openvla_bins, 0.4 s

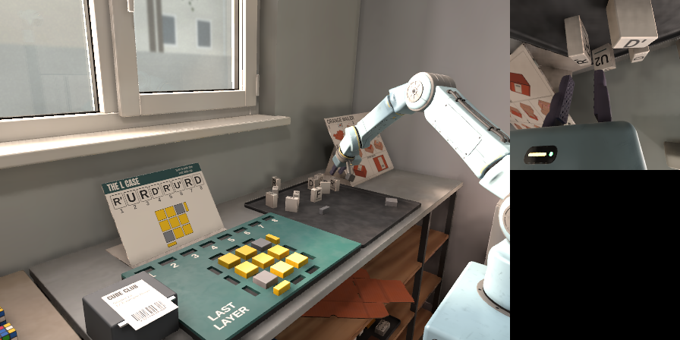R 303 7 1374, -26 62 74, -91 10 -40, 29. Camera 445, 1 -96 -26

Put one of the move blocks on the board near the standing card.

129 129 131 129 128 129 102
